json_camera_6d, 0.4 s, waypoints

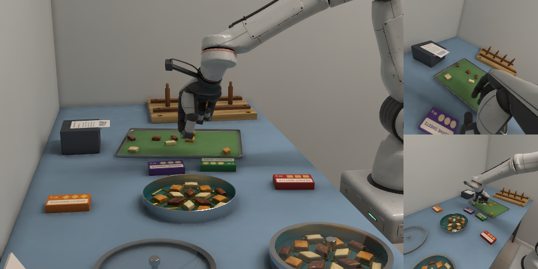R -52 4 1488, -20 95 24, -16 -28 95, 25, tips 23 34 155, 24 99 156, 9 62 105, -14 57 94, -30 55 85. Base. Camera 526, 0 -96 -30
{"arm": {"position": [-0.052, 0.004, 1.488], "rotation": [-0.966, -0.152, -0.211, -0.163, -0.277, 0.947], "gripper": 0.025, "thumb": [0.023, 0.034, 0.155], "index": [0.024, 0.099, 0.156], "middle": [0.009, 0.062, 0.105], "ring": [-0.014, 0.057, 0.094], "little": [-0.030, 0.055, 0.085]}, "base": [0.000, 0.000, 0.000]}

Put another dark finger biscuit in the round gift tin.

{"arm": {"position": [-0.082, -0.037, 1.645], "rotation": [-0.952, -0.137, -0.273, -0.228, -0.278, 0.933], "gripper": 0.025, "thumb": [0.024, 0.034, 0.154], "index": [0.024, 0.099, 0.156], "middle": [0.009, 0.062, 0.105], "ring": [-0.014, 0.057, 0.093], "little": [-0.030, 0.055, 0.085]}, "base": [0.000, 0.000, 0.000]}
